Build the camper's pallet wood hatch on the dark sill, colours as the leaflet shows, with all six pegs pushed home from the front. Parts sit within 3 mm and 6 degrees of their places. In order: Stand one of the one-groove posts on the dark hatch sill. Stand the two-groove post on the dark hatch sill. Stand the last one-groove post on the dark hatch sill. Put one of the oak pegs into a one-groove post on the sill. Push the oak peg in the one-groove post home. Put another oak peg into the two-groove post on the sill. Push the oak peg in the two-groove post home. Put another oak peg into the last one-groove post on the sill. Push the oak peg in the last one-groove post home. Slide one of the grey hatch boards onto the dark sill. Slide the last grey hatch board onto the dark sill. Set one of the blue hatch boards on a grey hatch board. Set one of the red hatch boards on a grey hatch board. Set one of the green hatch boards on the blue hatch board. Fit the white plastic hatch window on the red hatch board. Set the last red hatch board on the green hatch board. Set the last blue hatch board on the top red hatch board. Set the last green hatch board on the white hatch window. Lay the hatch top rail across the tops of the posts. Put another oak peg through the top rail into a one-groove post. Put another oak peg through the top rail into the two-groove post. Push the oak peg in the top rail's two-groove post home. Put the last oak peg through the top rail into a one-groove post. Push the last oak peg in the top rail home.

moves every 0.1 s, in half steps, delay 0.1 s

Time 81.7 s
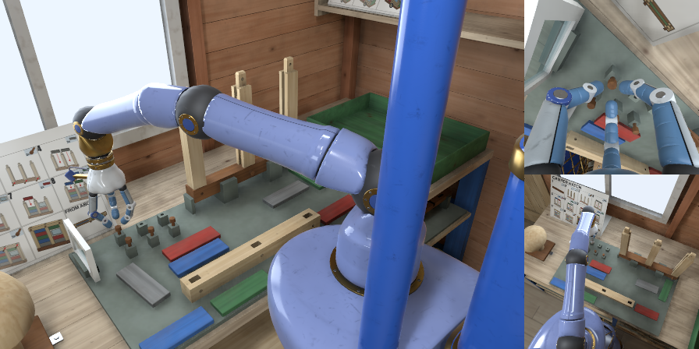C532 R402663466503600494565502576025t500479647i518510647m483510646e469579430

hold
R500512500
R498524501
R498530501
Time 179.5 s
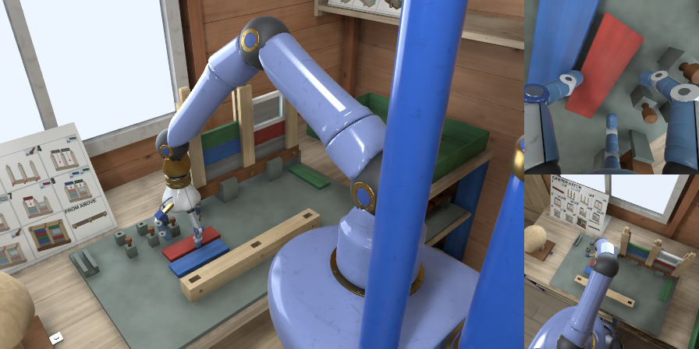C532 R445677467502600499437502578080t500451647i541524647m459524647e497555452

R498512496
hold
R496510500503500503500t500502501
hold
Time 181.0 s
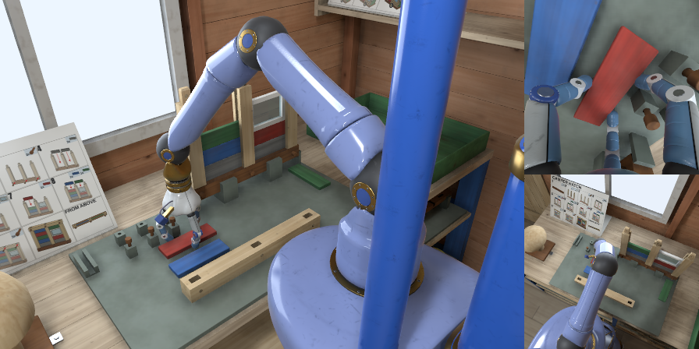C532 R445678467500600500437500578062t500464647i534522647m466522647e496555451

Rt500518494i495488498m506487498
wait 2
R502484499
R503468503501500502500
R514446507505498506500
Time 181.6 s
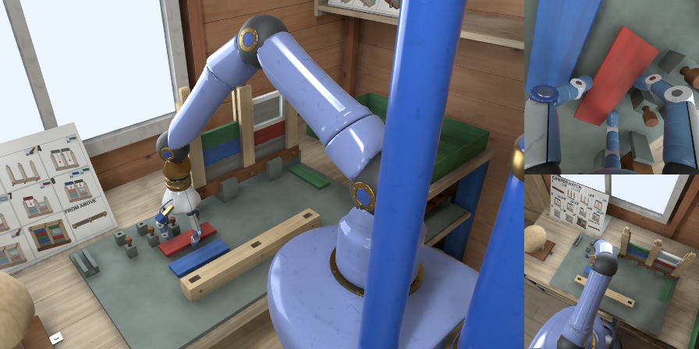C532 R445674467499600501437499577062t500464647i534522647m466522647e497553450

R526430514509496514500
R541418523515496522500e574418479
R551412529519494527500
R554408530520494528500
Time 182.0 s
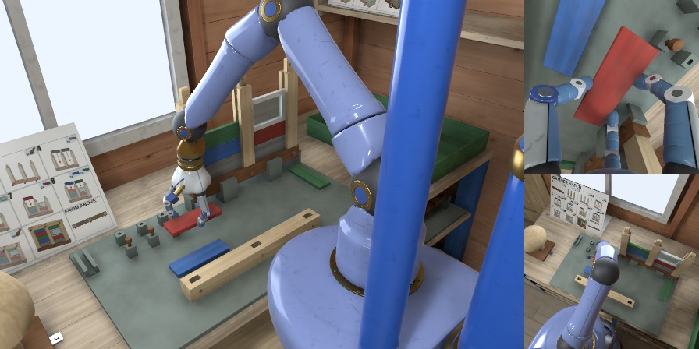C532 R453657473482598512436479574062t500464647i534522647m466522647e511536445

R555408532521494530500
R554410535522494529500
R553412539523496527500
R552416540523498527500
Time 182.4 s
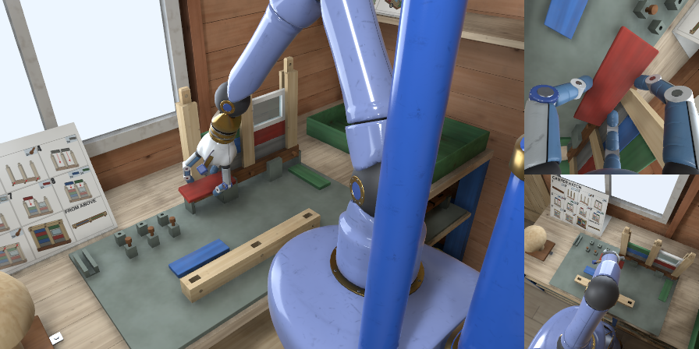C532 R464637481462588527440454566062t500464647i534522647m466522647e529522434

R553418544526500528500
R552420546528502527500
R550422545527504525500
R543428546529504524500
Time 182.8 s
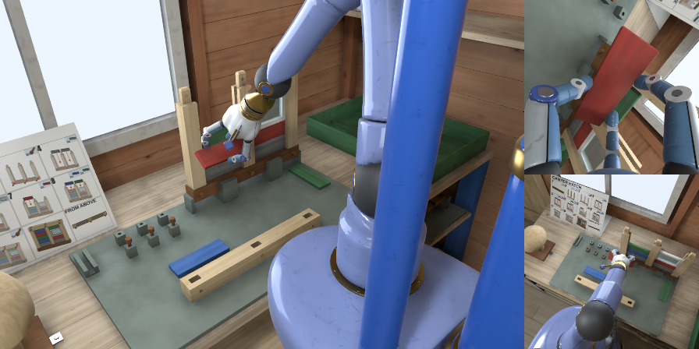C532 R473622489449575542450434557062t500464647i534522647m466522647e544516423

R534434546529504524500
R521442541529504524500
R511448539529506524500
R503454536531506525500
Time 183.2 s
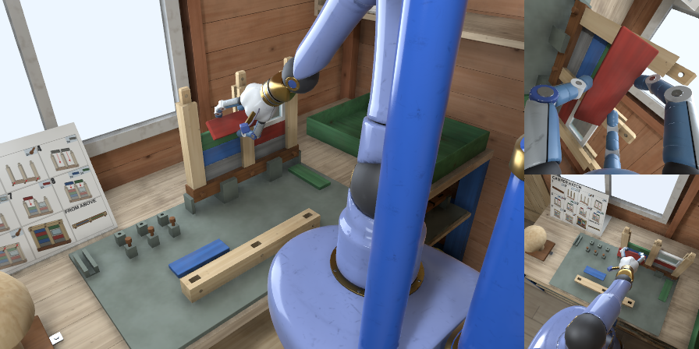C532 R478608499439552559466415540062t500464647i534522647m466522647e546514417

R497460532531506525500
R490466531531506523500
R482470528531508523500
R477474526531508523500
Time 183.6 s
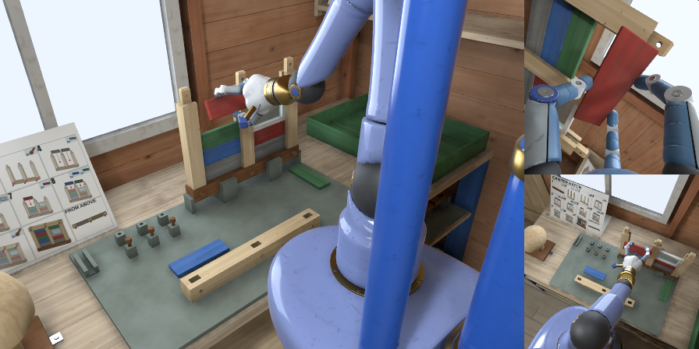C532 R476601505435530570481405524062t500464647i534522647m466522647e546516423

R476478524531506523500
R478480524528506522500
R481484520523506520500
R484488514516504515500
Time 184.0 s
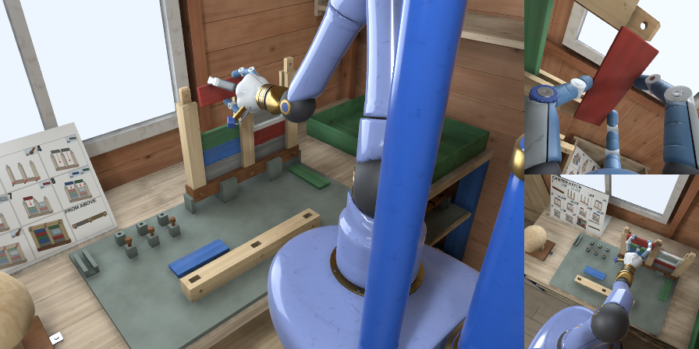C532 R471596510436506577496400505062t500464647i534522647m466522647e546522437

R491492509510502508500
R495494504506500504500
R498498501
R500500500501500502500
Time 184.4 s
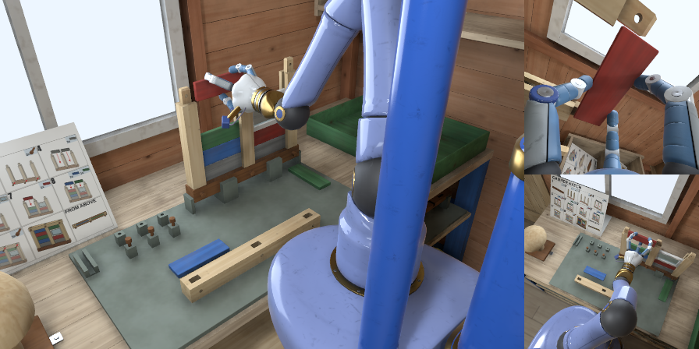C532 R470594511436500577500400500062t500464647i534522647m466522647e545525440

hold
hold
R493500503
R486502509502500499500
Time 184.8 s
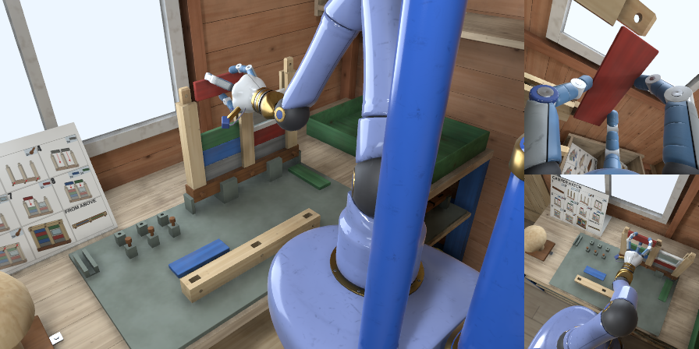C532 R470594511436499577501400500062t500464647i534522647m466522647e545525441

R484504514
R487502515
R489500514
R488500512
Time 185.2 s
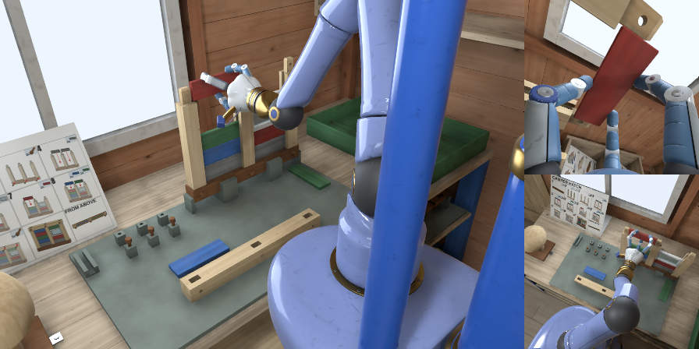C532 R467595514436499577500400499062t500464647i534522647m466522647e544527444

R493500508
hold
R500504500
R500510500
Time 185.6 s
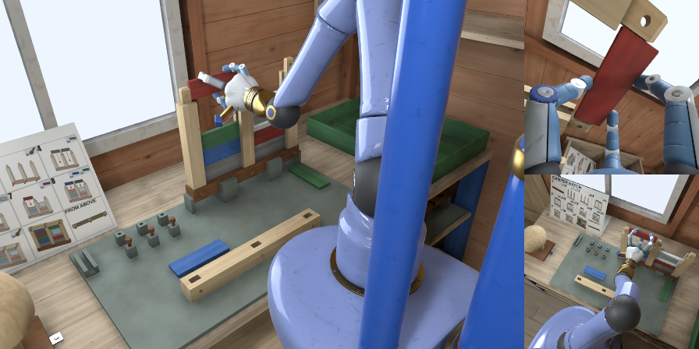C532 R466596515436499577500400499062t500464647i534522647m466522647e544528445

R500514500
R500512500
hold
R500502500
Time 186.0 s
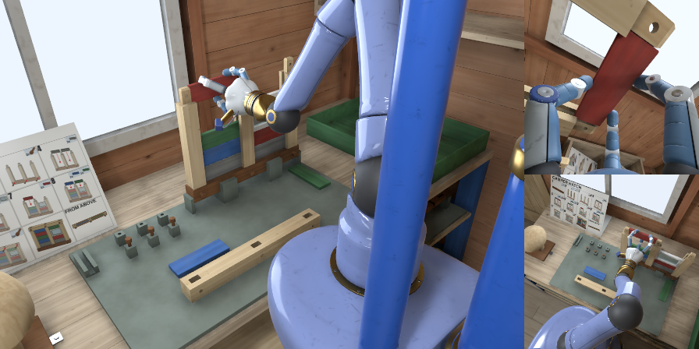C532 R466598516436499577500400499062t500464647i534522647m466522647e543529447

hold
hold
R500516500
R502534499
R503554501e503542545
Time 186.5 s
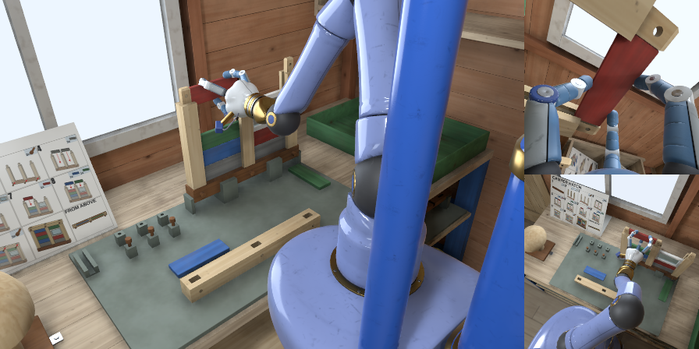C532 R466603515436499577500400499062t500464647i534522647m466522647e543532450

R503564501497500499500e501552550
R501558502
R500542500
R501522497
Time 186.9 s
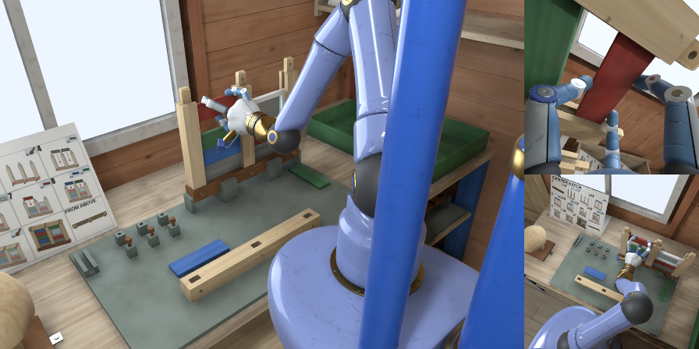C532 R466613516436500577500400500062t500464647i534522647m466522647e543541458

hold
R500500500
hold
Rt500502500i500498500m500498500
Rt500501500i500499500m500499500
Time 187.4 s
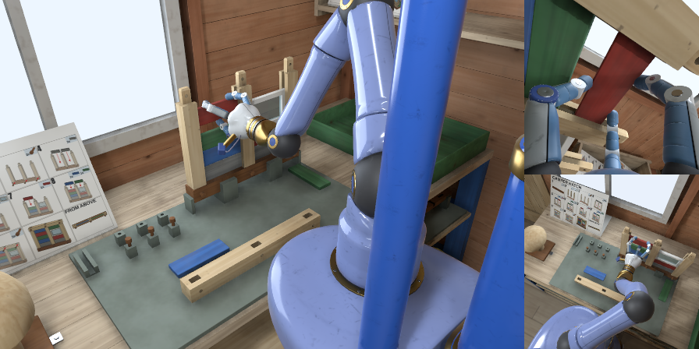C532 R466614516436500577500400500062t500464647i534522647m466522647e543542459

R501500497t500499500i501500500m499500500
Ri501501500m499500500
R503500497t500500499i502501500m498501500
R505502496t500499500i503501500m497501500
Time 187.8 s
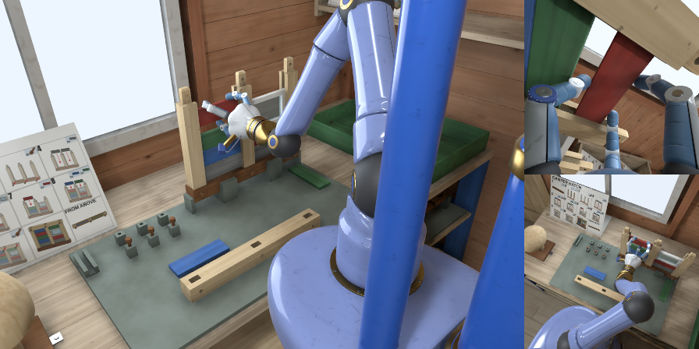C532 R466614515436500577500400500066t500461647i535523647m465522647e543542459

R507504492t500494500i505502500m494503500
R508508490t500491500i506502500m494502500
R511512486t500492499i504501499m496501499
R517514479497498497500t500495499i502500499m499499499
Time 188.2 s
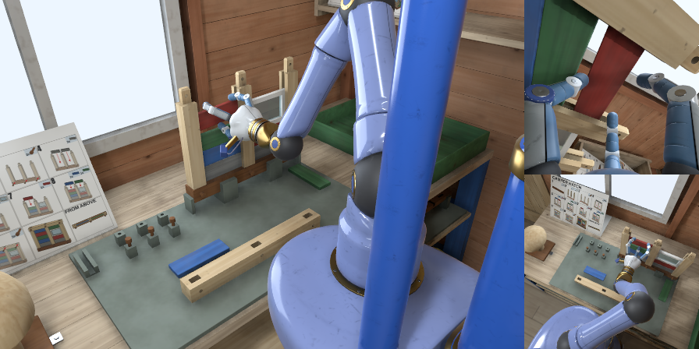C532 R468615513436500577500400500077t500454647i539524647m459525647e543542459

R520516473493498494500t500499499i501499499
R514522474484496490500t500501500
R506534480476494482500
R501542482470492479500
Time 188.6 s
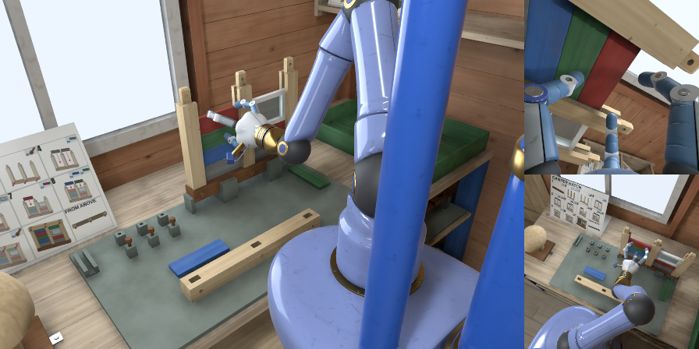C532 R471620508435510575494401508079t500452646i541524646m459524646e545539456

R502544481468492478500
R501542479468492478500
R499542478467492476500
R497540479469492475500
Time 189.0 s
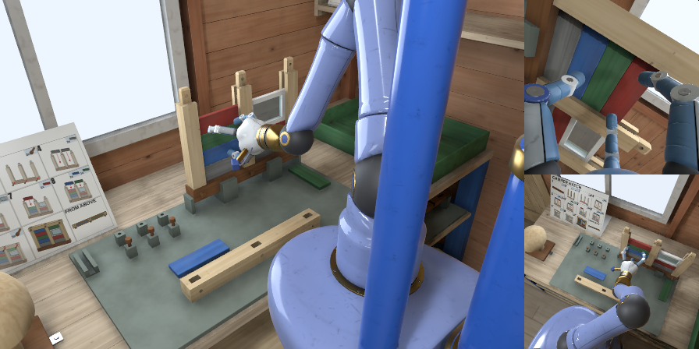C532 R471630504435536566478407529079t500453646i541524646m459523646e544533450

R496538478469494475500
R494536474469496475500
R492532473469498475500
R488530470469500475500
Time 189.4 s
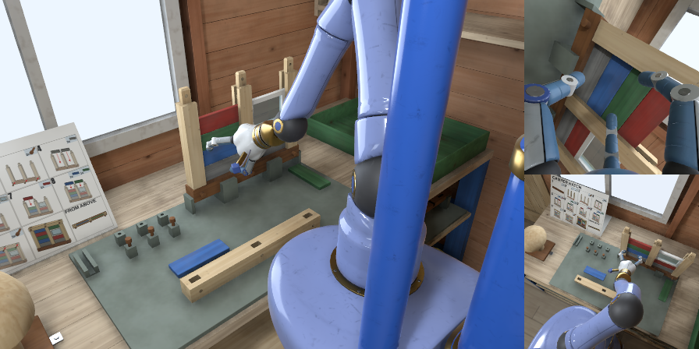C532 R470639498441561553461421548079t500453646i541524646m459523646e540529446

R484528466469500472500
R481530458469502472500
R476534449471502471500
R473538442473504471500
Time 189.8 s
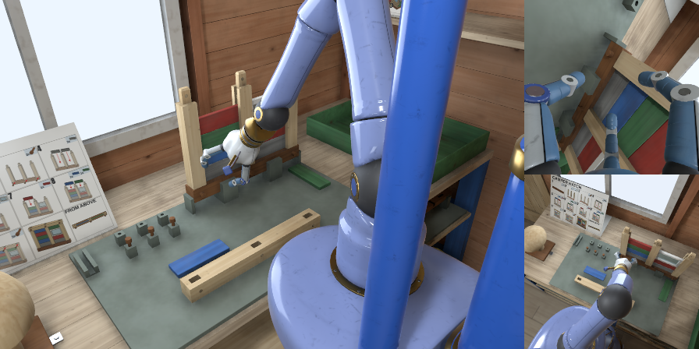C532 R467646490454581538449442563079t500453646i541524646m459523646e528526440

R469542433472504469500
R467548425472504469500
R467554420475502470500
R468558416477502469500
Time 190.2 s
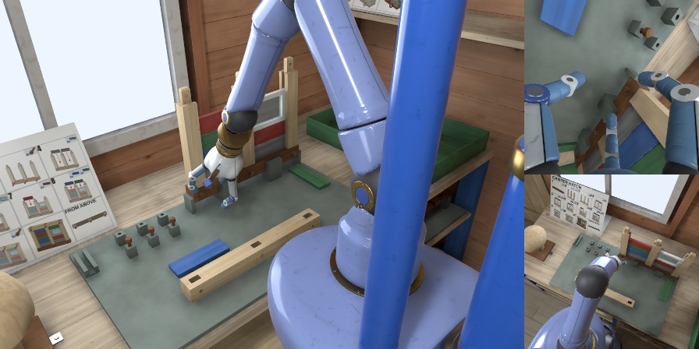C532 R462656475473594521441467573079t500453646i541524646m459523646e506529430

R467558414477502469500
R467554420480502472500
R472546431482502475500
R481534449485502483500
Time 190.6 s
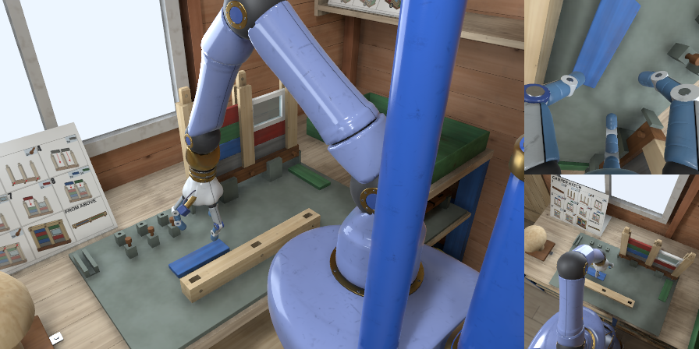C532 R455668458494600506438491578079t500453646i541524646m459523646e489537423

R487524467490500489500
R494512483496500495500
hold
hold
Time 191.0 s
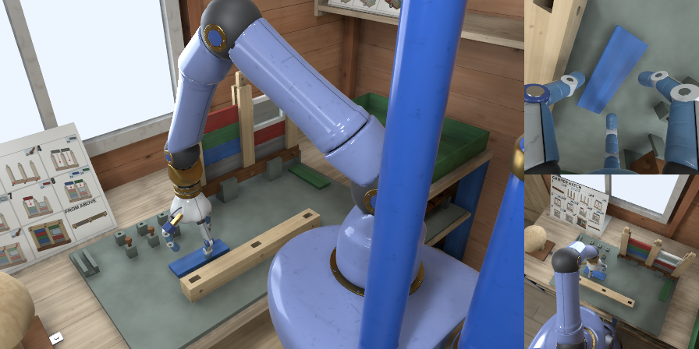C532 R453672451501600500438500578079t500453646i541524646m459523646e485541421

hold
hold
R497512499
R497526499
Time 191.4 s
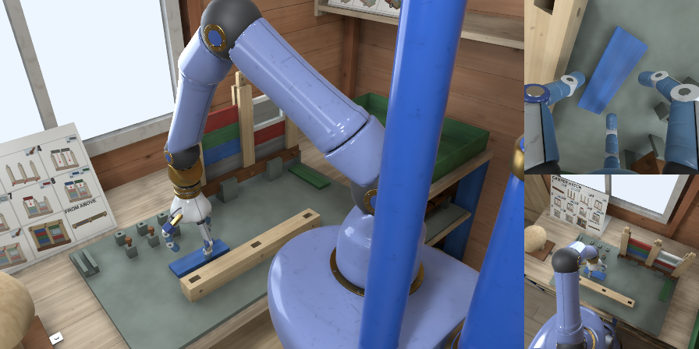C532 R453673451501600500438500578079t500453646i541524646m459523646e484541422

R497532499498498501500
R500528500
R502516499
hold
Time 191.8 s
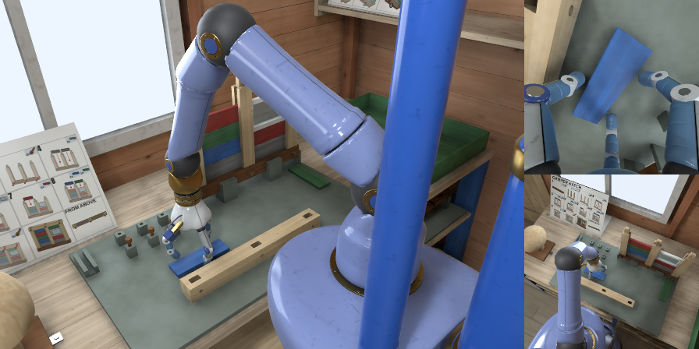C532 R453678451501600499437501578079t500453646i541524646m459523646e482545424

hold
R500500500
Rt500511500i493496500m507496500
Rt500512500
Rt500512500
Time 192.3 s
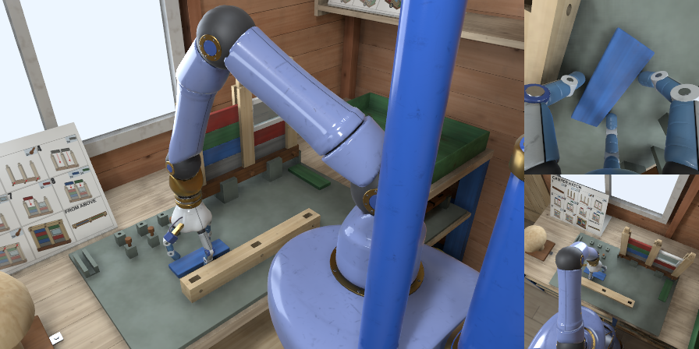C532 R453678451501600499437501578072t500457647i539522646m462522646e482545424

Rt500509500
Rt500512499i496496500m503497500
Rt500513498i495494500m504495500
Rt500515497i494492500m505492500
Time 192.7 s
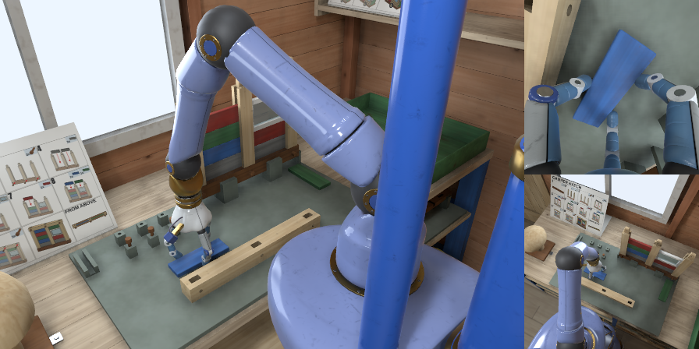C532 R453678451501600499437501578064t500463648i535523647m465523647e482545424

Rt500516496i494490499m505490500
Rt500518495i494487498m505488499
Rm505487498
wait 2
R500486500
R502470504501500502500
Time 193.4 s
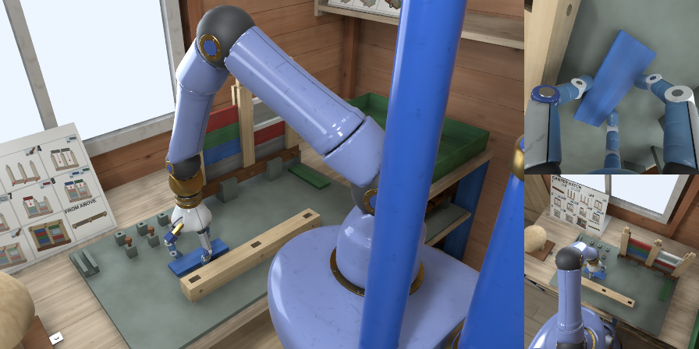C532 R453677451500600500437501578063t500464648i534522647m466522647e483544424

R505450515508500507500
R509436529513500514500
R513428542518498520500
R515426552524496522500
